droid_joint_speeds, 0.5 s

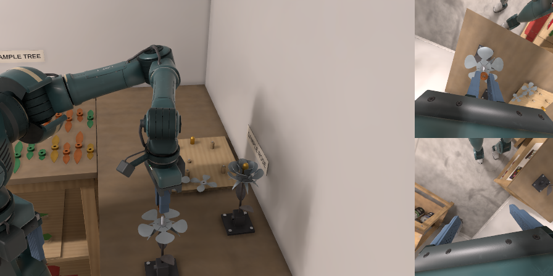R joints 127 41 -99 107 -59 97 -114, 387 -153 1241, 0 0 -100, 0 100 0, 110. L joints 110 48 -99 108 -76 92 -71, 432 205 1137, 0 1 -100, -78 63 1, 17. Torso joints 484. Base. Camera 825 -409 1800, -36 75 -55, 88 47 6

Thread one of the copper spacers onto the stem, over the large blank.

[0.00, 0.00, 0.00, 0.00, 0.00, 0.00, 0.00, 0.00, -0.03, 0.01, -0.01, 0.01, -0.03, -0.03, 0.00, 0.92, 0.000, 0.000, 0.000, 0.000]
